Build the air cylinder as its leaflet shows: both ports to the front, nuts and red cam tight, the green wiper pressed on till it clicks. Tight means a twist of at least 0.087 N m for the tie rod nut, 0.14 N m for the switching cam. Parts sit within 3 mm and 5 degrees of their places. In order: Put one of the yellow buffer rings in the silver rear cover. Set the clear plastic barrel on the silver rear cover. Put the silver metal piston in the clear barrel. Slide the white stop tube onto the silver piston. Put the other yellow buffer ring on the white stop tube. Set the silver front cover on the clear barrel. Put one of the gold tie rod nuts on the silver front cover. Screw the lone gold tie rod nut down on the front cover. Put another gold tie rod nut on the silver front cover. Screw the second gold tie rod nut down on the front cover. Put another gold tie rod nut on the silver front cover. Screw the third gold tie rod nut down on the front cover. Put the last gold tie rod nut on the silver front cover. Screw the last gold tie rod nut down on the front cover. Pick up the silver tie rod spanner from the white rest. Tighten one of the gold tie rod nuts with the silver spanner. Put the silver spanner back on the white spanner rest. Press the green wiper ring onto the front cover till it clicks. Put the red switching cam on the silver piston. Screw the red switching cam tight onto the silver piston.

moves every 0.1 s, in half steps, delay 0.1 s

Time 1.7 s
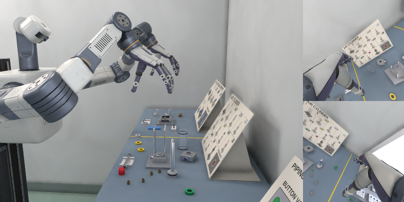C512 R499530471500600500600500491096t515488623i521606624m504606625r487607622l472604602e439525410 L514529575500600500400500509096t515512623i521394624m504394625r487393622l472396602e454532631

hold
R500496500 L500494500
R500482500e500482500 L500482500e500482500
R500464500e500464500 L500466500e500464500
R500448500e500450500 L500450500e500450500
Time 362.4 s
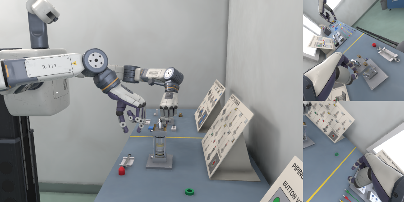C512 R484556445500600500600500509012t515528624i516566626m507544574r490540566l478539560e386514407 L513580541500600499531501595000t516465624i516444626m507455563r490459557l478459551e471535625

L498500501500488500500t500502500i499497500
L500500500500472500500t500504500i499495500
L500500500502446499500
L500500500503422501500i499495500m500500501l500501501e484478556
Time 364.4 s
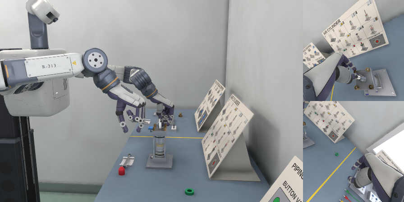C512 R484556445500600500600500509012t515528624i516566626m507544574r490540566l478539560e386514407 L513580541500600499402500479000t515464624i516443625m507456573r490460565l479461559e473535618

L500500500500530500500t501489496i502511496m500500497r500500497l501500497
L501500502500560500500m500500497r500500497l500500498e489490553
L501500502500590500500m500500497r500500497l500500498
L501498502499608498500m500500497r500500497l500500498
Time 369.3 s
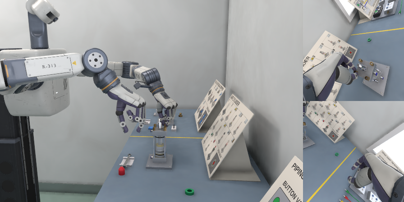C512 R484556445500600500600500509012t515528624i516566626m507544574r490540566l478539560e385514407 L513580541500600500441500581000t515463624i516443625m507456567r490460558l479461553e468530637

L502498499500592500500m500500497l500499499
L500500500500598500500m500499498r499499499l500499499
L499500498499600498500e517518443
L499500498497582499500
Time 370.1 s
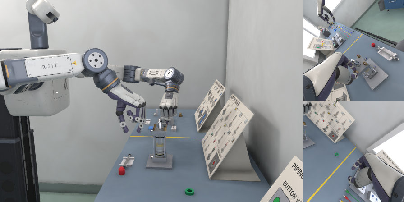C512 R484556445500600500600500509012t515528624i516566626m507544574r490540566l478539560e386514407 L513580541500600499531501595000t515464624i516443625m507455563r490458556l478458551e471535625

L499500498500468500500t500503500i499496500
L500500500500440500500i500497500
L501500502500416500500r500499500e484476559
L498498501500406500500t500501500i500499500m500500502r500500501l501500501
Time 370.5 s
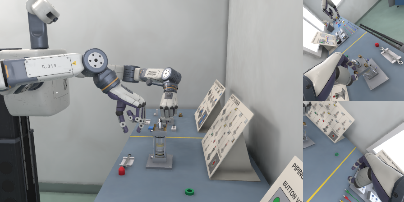C512 R484556445500600500600500509012t515528624i516566626m507544574r490540566l478539560e385514407 L513580540500600500505500600006t515468624i516439625m507455563r490459557l478459551e469533632

L498500501500406500500t500502500i499498500m500499504r500502503l501502503
L499500498500410500500m500501506r500501505l501501505e491494523
L501500497498404501500m500501503e497518502
L502500499498400501500m500502505r500500503l500500502
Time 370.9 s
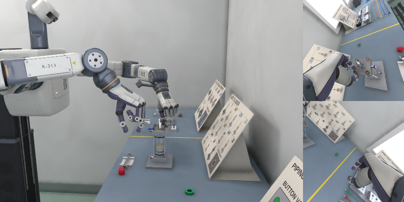C512 R484556445500600500600500509012t515528624i516566626m507544574r490540566l478539560e385514407 L513580541500600500447500585008t515469624i515437625m507456568r490460561l479461555e468531637

L502500499500394500500r500500502l500500502
L502500499500390500500m499500505r500500502
L502500499500388500500m499500502r500500502l500500502
L502500499500394500500m500499502r500500502e524504420
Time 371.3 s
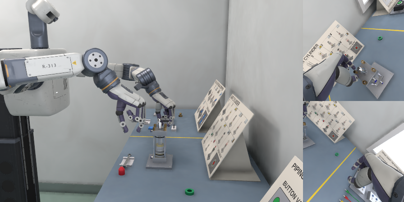C512 R484556446500600500600500509012t515528624i516566626m507544574r490540566l478539560e386514407 L513580541500600499405500532008t515469624i515437625m506457573r490460564l478461557e470533629

L501500502503414501500r500500502l501500502
L499500503503444501500t500496500i500503500
L499500503503468501500
Lt500496500i500503500
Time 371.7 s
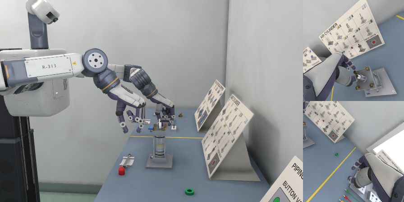C512 R484556445500600500600500508012t515528624i516566626m507544574r490540566l478539560e386514407 L513580541501600499402500482005t515468624i515438625m507456574r490460566l479461560e473534619

Lt500497500i500503500
L500502500501506502500t500497500i500503500
L500500500501520502500t500501500i500501500
L501500502500536500500t500497499i500503499m500500499r500499499l500500499
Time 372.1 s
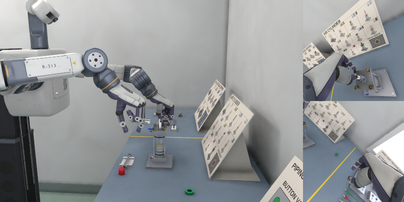C512 R484556445500600500600500509012t515528624i516566626m507544574r490540566l478539560e386514407 L513580541500600499402500481001t515465624i516441625m507456574r490460566l479461560e473534619

L501500502500566500500t501492497i501507497m500500497r500500497l500500497
L501502502500592500500t501489497i501509497e480492575
L498500501500610500500t501490497m500500497r500500497l501500497
L500498500499614498500m500500497r500500497
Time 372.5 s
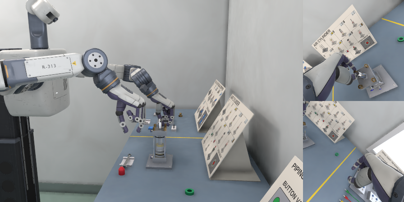C512 R484556445500600500600500509012t515528624i516566626m507544574r490540566l478539560e385514407 L513580541500600500403500526000t515464624i516443624m507456572r490460563l479461557e470533631

L500500500497608499500m500500497r500500497l501499498e483484550
L502500499497600499500m500500497r500500497l500500498
L502498499497594499500m500500497l500500498
L502498499497592499500m500500497r500499497l500500498
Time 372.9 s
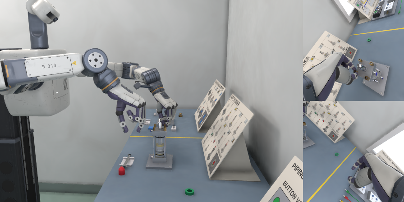C512 R484556445500600500600500509012t515528624i516566626m507544574r490540566l478539560e385514407 L513580541500600500442500582000t515463624i516443625m507456568r490460560l479460554e468531637

L502500499498592501500
L502500499500598500500m500500497l500499498
L499500498500598500500
L499498498499582498500t500491497m500499498r499499499l500499499
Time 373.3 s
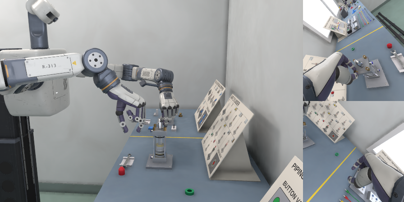C512 R484556446500600500600500509012t515528624i516566626m507544574r490540566l478539560e386514407 L513580541500600500500500600000t516463624i516443625m507455564r490459557l479459552e470535630

L499498498500556500500
L499498498500528500500e508492476
Lt499491497r500498499
hold
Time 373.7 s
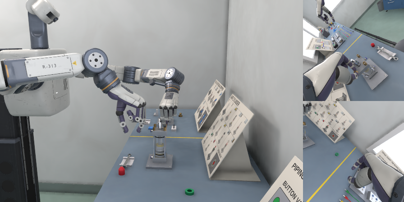C512 R484556445500600500600500509012t515528624i516566626m507544574r490540566l478539560e386514407 L513580541500600499532501595000t516464624i516443625m507455563r490459557l478459551e471536624

hold
L499500498500496500500t500494498i501506498
L499500498500492500500t500498499i500502499
L499500498500482500500t500501500i500498500r500501500
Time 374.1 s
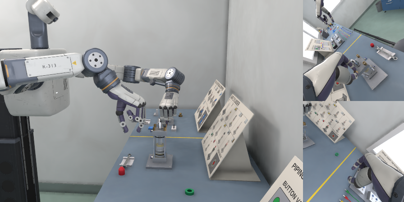C512 R484556445500600500600500509012t515528624i516566626m507544574r490540566l478539560e386514407 L513580541500600499531501595000t515464624i516443625m507455563r490457556l478459551e471535625

L498500501500468500500t500503500i499496500
L498500501501442502500
L498502501501418502500
L500500500500406500500t501502500i500498500m500501503r500501502l500501501
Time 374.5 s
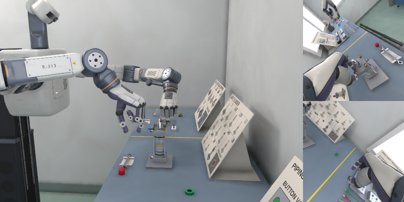C512 R484556445500600500600500508012t515528624i516566626m507544574r490540566l478539560e385514407 L513580541500600500512500599005t515467624i516440625m507455563r490458556l478459551e470535629

L500500500500404500500t500502500r500501503l500501503
L499498498500406500500i500498501m500501507r500501507
L499500498498406501500m499500505r500501506l501501506
L502500499498406501500t500501500m499499504l501501504
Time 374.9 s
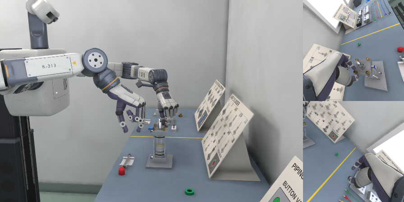C512 R484556445500600500600500509012t515528624i516566626m507544574r490540566l478539560e385514407 L513580541500600500446500584008t515469624i516437625m507456569r490460561l478460554e468529637

L502500499500400500500m500500502r500500502l500500503
L502500499500392500500m500500502r500500502l500500502
L502500499500386500500m500500502r500500502
L502500499500390500500m500500502
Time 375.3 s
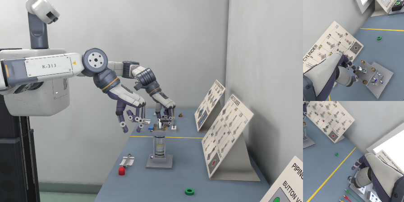C512 R484556446500600500600500509012t515528624i516566626m507544574r490540566l478539560e386514407 L513581541500600499406500533009t515470624i516437626m506456572r490460565l478461559e471530629

L502500499502414499500
L500500500503442501500t500496501i500505500m500501501
L499500503503468501500
L499500503501484502500t500496500i500506500
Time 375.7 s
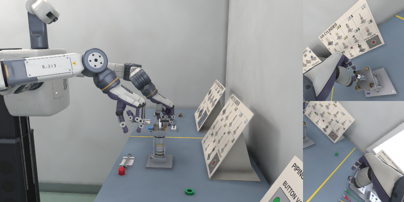C512 R484556445500600500600500508012t515528624i516566626m507544574r490540566l478539560e386514407 L513580541501600499401501485007t515469624i516438626m506456574r490460566l478461559e473532620

L500502500501498502500i500503499
L500500500501506502500t500493498i501507498m500500499r500500499l500500499
L500500500500518500500t501490497i502510496m500500497r500500497l501500497
L498500501500534500500t501489497i502512496e495488532
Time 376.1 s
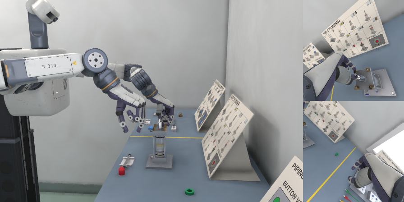C512 R484556445500600500600500509012t515528624i516566626m507544574r490540566l478539560e386514407 L513580541500600500402500480000t515464624i516443625m506457573r490460565l478461559e473532619

L500500500500564500500m500500497r500500497l501499497
L500500500500592500500m500500497r500500497
L500500500499608498500m500500497r500500497l500500498
L498500501499610498500m500500497r500500497l500500498e476496569
